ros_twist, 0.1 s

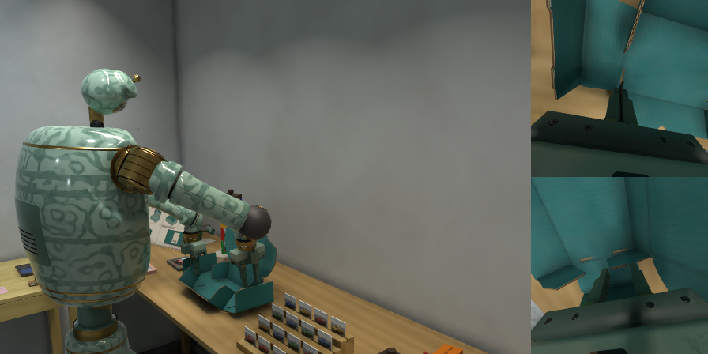R 459 -182 842, 11 -1 -99, 98 -15 11, 36. L 413 64 823, 5 0 -100, -17 -99 -1, 2. Base. Camera -571 -1319 1459, 69 71 -17, 72 -70 -1

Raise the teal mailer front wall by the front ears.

right_twist: {linear: {x: 0.000, y: 0.000, z: 0.000}, angular: {x: 0.00, y: 0.00, z: 0.00}}
right_gripper: {position: 0.036}
left_twist: {linear: {x: 0.050, y: -0.004, z: -0.040}, angular: {x: 0.03, y: 0.59, z: -0.05}}
left_gripper: {position: 0.000}
cmd_vel: {linear: {x: 0.000, y: 0.000}, angular: {z: 0.00}}
